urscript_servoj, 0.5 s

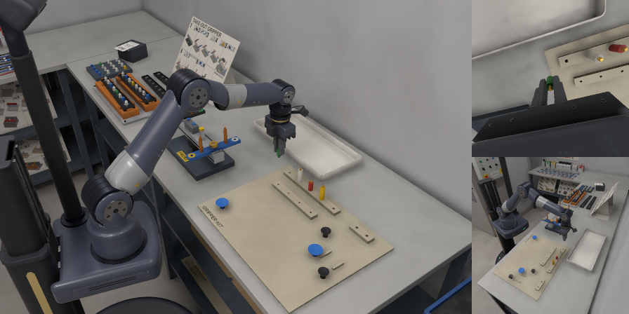R joints -17 54 50 0 76 2, 634 176 95, 1 1 -100, 26 -97 -1, 14. Torso joints 486. Camera 144 -961 972, 23 77 -59, 95 -30 -3
servoj([-0.2952, 0.9455, 0.8655, 0.0074, 1.3210, 0.0327])
rq_move(222)
set_torso([0.486])

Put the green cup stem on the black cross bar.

servoj([-0.4891, 0.8723, 0.9108, 0.0081, 1.3505, 0.2265])
rq_move(255)
